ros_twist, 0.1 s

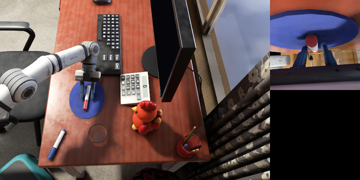R 658 -40 761, -64 -50 -58, 62 -78 0, 36. Camera 422 -492 1752, 38 27 -89, 67 -74 6

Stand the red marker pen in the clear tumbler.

twist: {linear: {x: 0.000, y: 0.000, z: 0.000}, angular: {x: 0.00, y: 0.00, z: 0.00}}
gripper: {position: 0.006}
